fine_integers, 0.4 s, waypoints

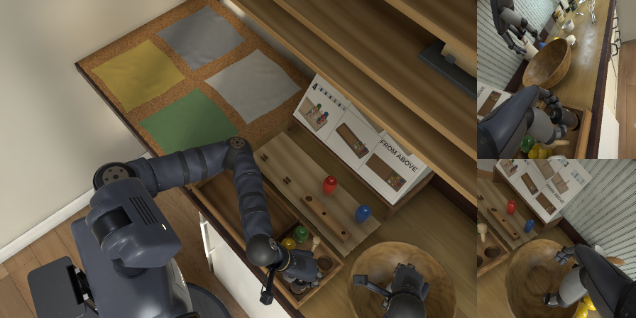R 574 -275 203, 0 0 -100, 87 50 0, 69, tips 15 5 124, 24 89 125, 6 89 126, -10 40 66, -21 39 59. L 409 -140 107, 5 2 -100, -86 52 -3, 35, tips 15 -21 124, 24 -71 125, 6 -71 125, -11 -43 56, -22 -42 51. Base. Camera 113 -374 1332, 22 45 -87, 90 -44 0
57398,-27532,20277,-15711,-27184,-16,6949,1456,465,12433,2381,8904,12537,610,8923,12561,-1006,4029,6590,-2124,3900,5923,40907,-13976,10652,-15167,26883,-60,3476,1507,-2118,12414,2415,-7095,12524,630,-7093,12525,-1055,-4276,5567,-2207,-4191,5087,0,0,0

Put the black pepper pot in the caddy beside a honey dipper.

57384,-27539,20284,-15714,-27185,-14,6967,1461,454,12433,2374,8836,12534,604,8875,12563,-1012,4035,6523,-2087,3905,5937,40903,-13966,9955,-15163,26882,-70,2009,1573,-3812,12018,2290,-6318,12354,611,-6262,12284,-1030,-4257,5553,-2144,-4145,5109,-1,0,0
